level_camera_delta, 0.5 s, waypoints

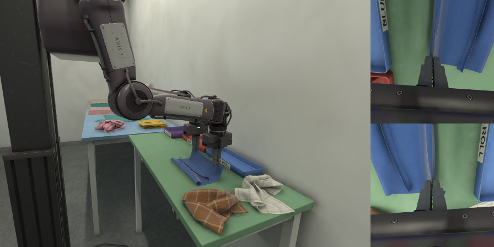R 133 304 709, 2 100 2, 90 -2 43, 2. L 60 304 870, 3 100 1, -90 3 -43, 2. Base. Camera 365, 1 21 98, 100 -3 0

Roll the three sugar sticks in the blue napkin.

R457480480503500494498 L457480480503500495499 B500500500
